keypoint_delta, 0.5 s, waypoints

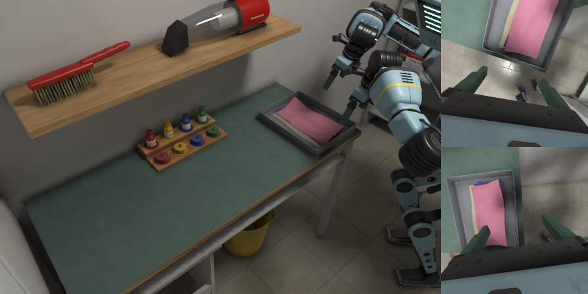R 430 716 1173, -22 95 21, 69 0 73, 110. L 441 714 964, -15 97 17, 72 -1 70, 110. Base. Camera 881, 0 67 74, 100 1 0

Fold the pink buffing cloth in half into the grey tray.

R527490500506503486503502501 L502492482499500505499500492 B500500500
